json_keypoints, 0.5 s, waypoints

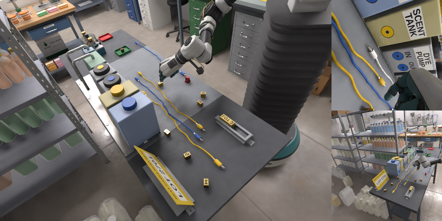R 325 -623 89, -39 -38 -84, 69 -72 0, 24, tips 16 20 124, 15 74 126, 7 43 74, -10 40 66, -21 39 60. Base. Camera 1044 -369 685, -62 -26 -74, -24 96 -14
{"arm": {"points": [371.9, -578.2, 189.8, 310.0, -607.4, 88.8, 340.6, -639.2, 88.9], "thumb": [15.6, 19.6, 124.4], "index": [14.7, 74.3, 125.7], "middle": [6.6, 43.1, 74.2], "ring": [-9.9, 40.3, 65.9], "little": [-21.4, 38.8, 59.5]}, "base": [0.0, 0.0, 0.000]}

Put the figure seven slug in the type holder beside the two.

{"arm": {"points": [360.6, -602.4, 159.6, 289.0, -639.8, 68.2, 319.0, -671.8, 68.3], "thumb": [16.0, 19.1, 124.4], "index": [14.6, 74.1, 125.7], "middle": [6.6, 43.2, 74.0], "little": [-20.8, 38.9, 59.1]}, "base": [0.0, -0.1, 0.000]}
